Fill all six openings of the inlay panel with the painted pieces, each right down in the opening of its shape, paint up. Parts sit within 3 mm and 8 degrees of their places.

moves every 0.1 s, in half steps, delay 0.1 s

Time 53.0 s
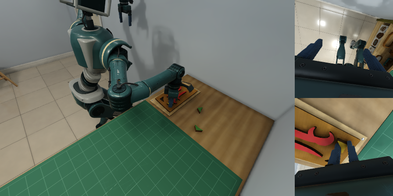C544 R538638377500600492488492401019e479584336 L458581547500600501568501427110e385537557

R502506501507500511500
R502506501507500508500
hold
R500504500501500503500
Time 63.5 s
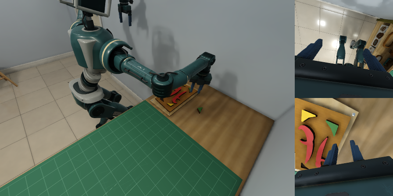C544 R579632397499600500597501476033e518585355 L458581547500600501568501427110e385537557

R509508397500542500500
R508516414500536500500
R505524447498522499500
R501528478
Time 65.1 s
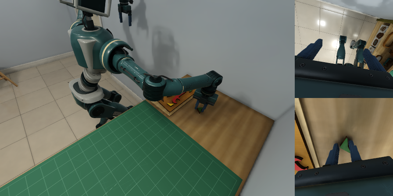C544 R581642373500600500583500444027e510583349 L458581547500600501568501427110e385537557

hold
R500500500500500500497
hold
R500500500500500500497
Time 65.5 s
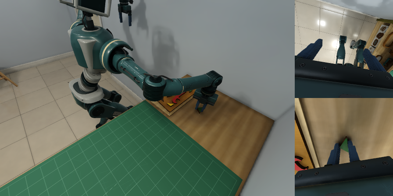C544 R581642373500600500583500444022e510583349 L458581547500600501568501427110e385537557

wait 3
R500484500
R497466501500498500500e496508495
R477452508503492499500
R449450517504486500500
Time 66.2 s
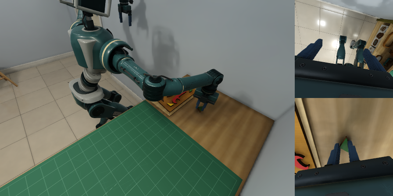C544 R580639373500600500583500445021e510584348 L458581547500600501568501427110e385537557

R418466526503478502500
R396484536505470503500
R385496539505466503500
R380500539506464501500e423502469
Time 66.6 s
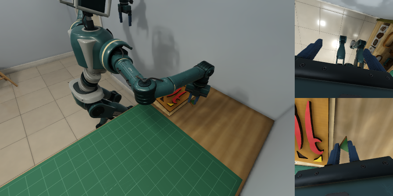C544 R565632378499600502591502458021e499583342 L458581547500600501568501427110e385537557

R380500539506464501500e425508475
R385500539506466501497e427508478
R394504535505470503500e436502486
R410508531507474504500e444504488
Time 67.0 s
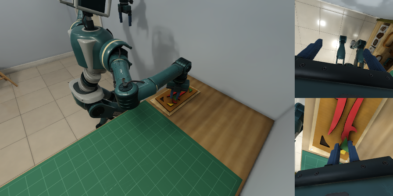C544 R544631385498600505598503479021e483584337 L458581547500600501568501427110e385537557

R442516520505482503500
R470518512506492501500
R490514506503498502500
R499506502
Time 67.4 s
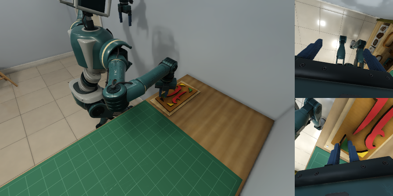C544 R527634391497600509600504496021e475584335 L458581547500600501568501427110e385537557

hold
hold
R497508501
R497516501
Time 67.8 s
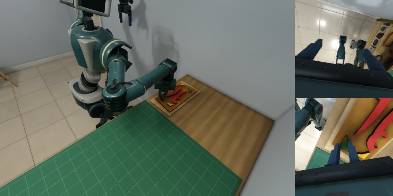C544 R527635391496599509600504496021e475584335 L458581547500600501568501427110e385537557

R500516500
R501510498
R502506497
R502504497
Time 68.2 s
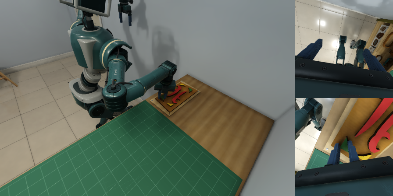C544 R527638391496599509600505496021e474584335 L458581547500600501568501427110e385537557

R502504497498500499500
R500506500495500497500
R499506502490500494500
R501506503487500495500
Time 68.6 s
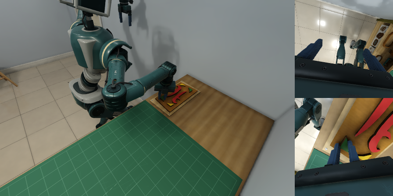C544 R527639390496600508600504496021e474584335 L458581547500600501568501427110e385537557

R499504502489500496500
R499504502
R500502500498500499500
hold
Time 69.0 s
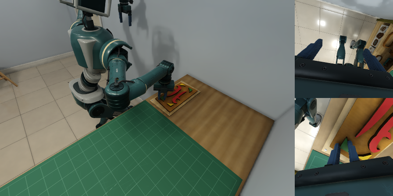C544 R527640391500600500600500495021e477582335 L458581547500600501568501427110e385537557

hold
R500502500500500500507
hold
hold
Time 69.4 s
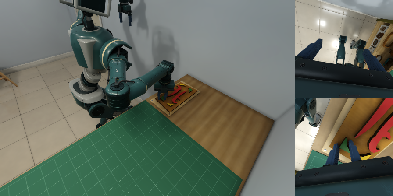C544 R528640391500600500600500495028e477582335 L458581547500600501568501427110e385537557

hold
R497494501
R497480501
R500456500500500500531e502506501
R503428499e508506502
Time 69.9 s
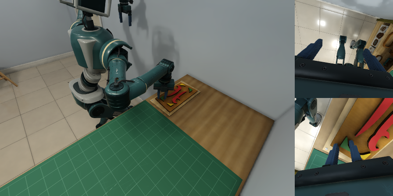C544 R527637391500600500600500496028e477582335 L458581547500600501568501427110e385537557

R503412499
R500408500e513472505
R500420500e507458504
R500442500e500454504
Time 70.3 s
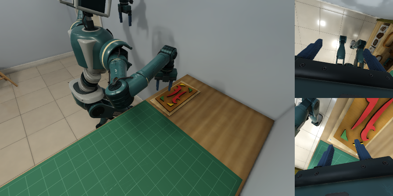C544 R527619391500600500600500496059e479581336 L458581547500600501568501427110e385538557

R500466500e498468503
Re497486501
hold
hold
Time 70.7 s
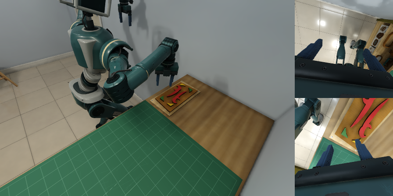C544 R527612391500600500600500496059e479574336 L458581547500600501568501427110e385537557

hold
hold
hold
hold
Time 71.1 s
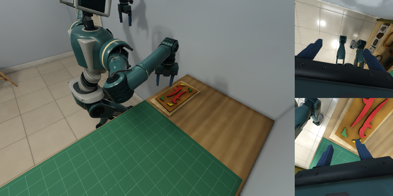C544 R527613391500600500600500496059e479574336 L458581547500600501568501427110e385537557

hold
hold
hold
hold
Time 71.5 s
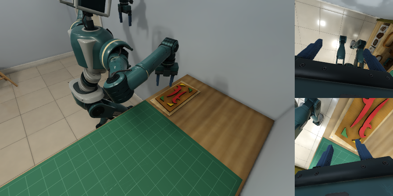C544 R527613391500600500600500496059e479574336 L458581547500600501568501427110e385537557

done
